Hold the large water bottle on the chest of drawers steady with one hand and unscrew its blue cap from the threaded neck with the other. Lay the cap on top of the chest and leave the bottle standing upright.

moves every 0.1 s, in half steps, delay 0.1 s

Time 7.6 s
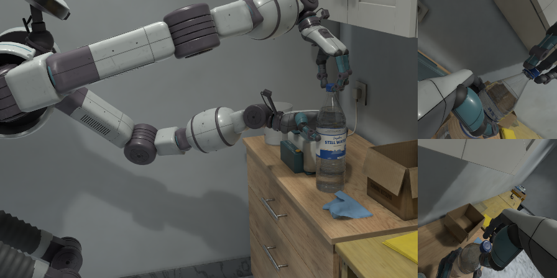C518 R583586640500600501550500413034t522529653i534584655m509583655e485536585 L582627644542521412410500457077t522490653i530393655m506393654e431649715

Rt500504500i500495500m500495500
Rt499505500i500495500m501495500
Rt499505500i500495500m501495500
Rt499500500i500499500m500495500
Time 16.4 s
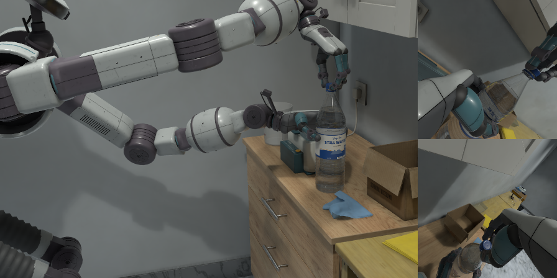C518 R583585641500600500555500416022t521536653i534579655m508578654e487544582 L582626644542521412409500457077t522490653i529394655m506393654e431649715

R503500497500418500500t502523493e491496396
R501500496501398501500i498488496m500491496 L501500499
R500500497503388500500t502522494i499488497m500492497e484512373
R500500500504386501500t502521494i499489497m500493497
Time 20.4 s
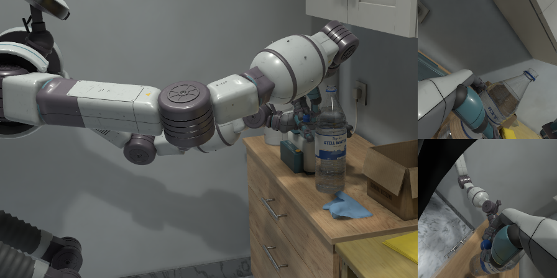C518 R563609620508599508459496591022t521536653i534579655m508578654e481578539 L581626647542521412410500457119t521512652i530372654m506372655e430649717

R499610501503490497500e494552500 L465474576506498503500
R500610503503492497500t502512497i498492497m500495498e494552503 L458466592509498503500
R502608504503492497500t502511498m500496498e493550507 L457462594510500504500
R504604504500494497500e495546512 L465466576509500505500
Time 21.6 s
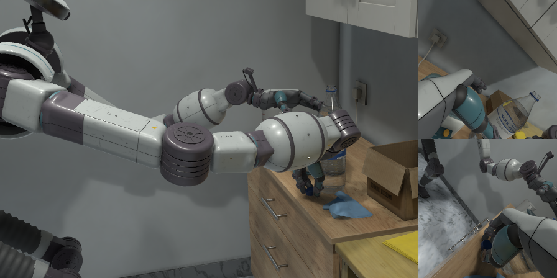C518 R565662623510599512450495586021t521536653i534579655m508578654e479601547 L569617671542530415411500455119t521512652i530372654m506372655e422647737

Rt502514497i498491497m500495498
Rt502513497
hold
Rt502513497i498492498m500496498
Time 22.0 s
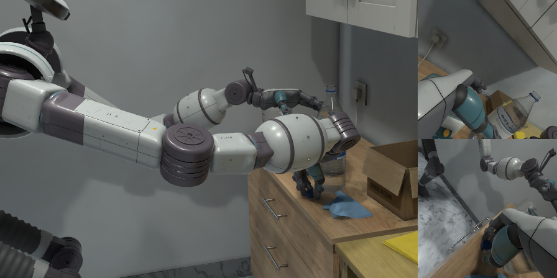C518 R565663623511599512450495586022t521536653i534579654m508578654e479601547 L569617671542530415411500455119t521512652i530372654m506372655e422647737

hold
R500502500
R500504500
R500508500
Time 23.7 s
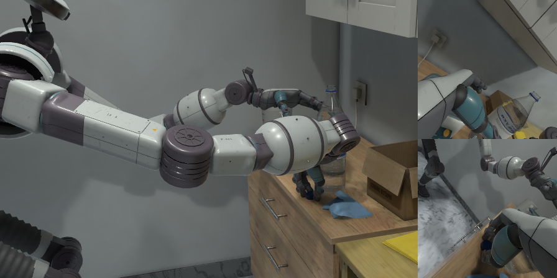C518 R565664623511599512450495586024t520535653i534579655m509578654e479602547 L569617671542530415411500455119t521512652i530372654m506372655e422647737

Rt501500500i500501500m500501500
Rt500499500i500501500m500501500
Rt500495500i500505500m500506500
Rt501491500i499510500m500511500
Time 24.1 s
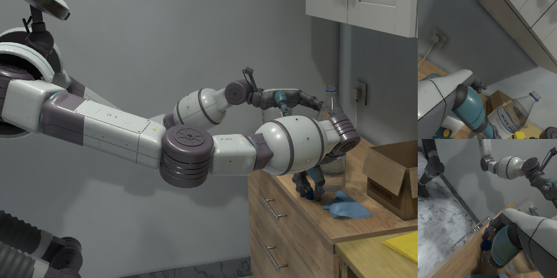C518 R565664623511599512450495586027t521534653i534581655m509580654e479602547 L569617671542530415411500455119t521512652i530372654m506372655e422647737

Rt501490500
Rt501492500i500504500m500504501
Rt501495500
Ri500499500
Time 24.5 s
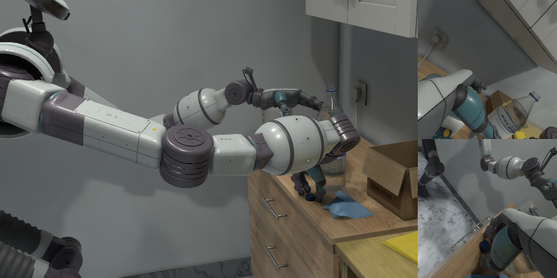C518 R565664623511599512450495586045t521524653i534590655m509590654e479602547 L569617671542530415411500455119t521512652i530372654m506372655e422647737

R500496500
R499486499t501499500
R496466499t500502500
R490444496501500496500t500504500
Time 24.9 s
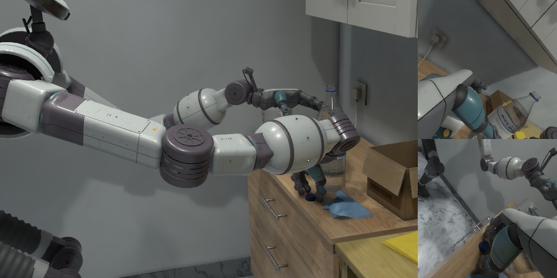C518 R565662623511599512450495586046t522523653i534589655m509589655e478601546 L569617671542530415411500455119t521512652i530372654m506372655e422647737

R479428494503500491500t499504500
R467422488505500486500e474478422
R457422485508500480500e464480406
R448424479509500476500e452484398
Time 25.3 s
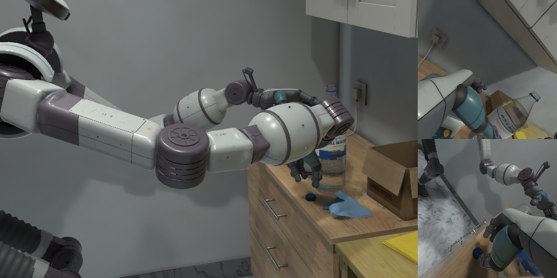C518 R561648621518597513450498586042t521527653i534589655m509589655e474597532 L569617671542530415410500455119t521512652i530372654m506372655e422647737

R450438481509500478500e453490413
R461456486509498484500
R479476494505498491500
hold
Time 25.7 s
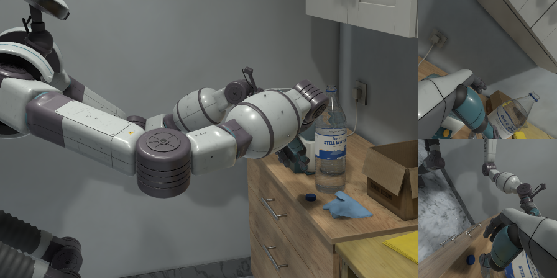C518 R553636618532593519449500586042t521527653i534589655m509589655e466595518 L569616671542530415410500455119t521512652i530372654m506372655e422647737

R499500501
R499502501501500501500
hold
R500500500
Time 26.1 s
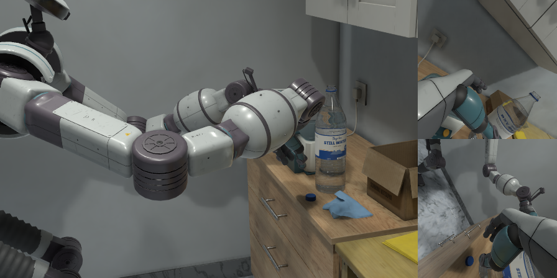C518 R552635618533593519449500586042t521527653i534589655m509589655e466596518 L569617671542530415410500455119t521512652i530372654m506372655e422647737

hold
hold
hold
hold
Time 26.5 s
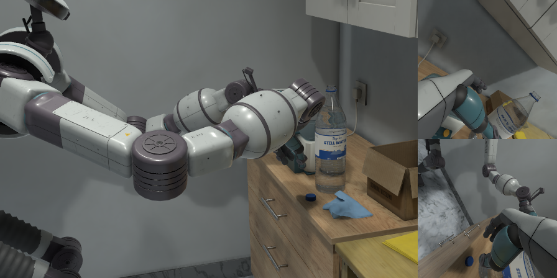C518 R552635618533593519449500586042t521527653i534589655m509589655e466596518 L569617671542530415411500455119t521512652i530372654m506372655e422647737

hold
hold
hold
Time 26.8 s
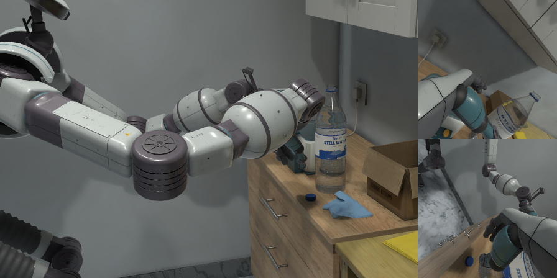C518 R552635618533593519449500586042t521527653i534589655m509589655e466596518 L569617671542530415411500455119t521512652i530372654m506372655e422647737

hold
hold
hold
hold
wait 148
done
